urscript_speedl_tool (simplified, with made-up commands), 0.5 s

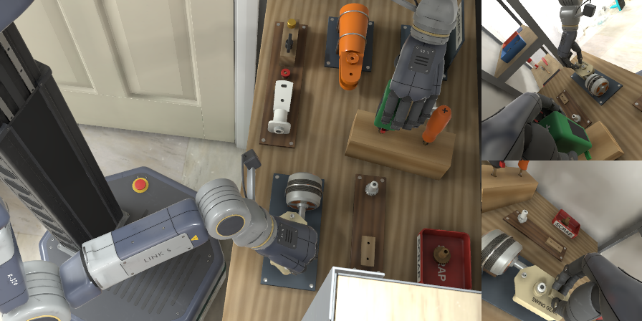R 92 1044 290, -1 100 -1, 99 1 -15, 7, tips 15 34 124, 25 56 125, 6 57 125, -10 43 56, -22 42 51. L 271 930 523, 0 100 0, 28 0 96, 53, tips 15 -13 124, 21 -81 126, 4 -81 125, -13 -81 122, -28 -83 110. Base. Camera 1935, 1 91 41, 100 -1 0

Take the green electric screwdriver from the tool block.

right: speedl(in_tool([0.000, -0.002, 0.003, 0.00, 0.00, 0.00]), a=5)
right: rq_move(255)
right: set_thumb([-0.002, -0.022, 0.008])
right: set_index([0.003, 0.011, 0.005])
right: set_middle([0.001, 0.010, 0.004])
right: set_ring([0.000, 0.000, 0.000])
right: set_little([0.000, 0.000, 0.000])
left: speedl(in_tool([0.000, 0.000, 0.000, 0.00, 0.00, 0.00]), a=5)
left: rq_move(139)
left: set_thumb([0.000, -0.011, 0.000])
left: set_index([0.000, 0.010, 0.000])
left: set_middle([0.000, 0.009, 0.002])
left: set_ring([0.000, 0.010, 0.000])
left: set_little([0.000, 0.009, 0.000])
set_base([0.000, 0.000, 0.000])
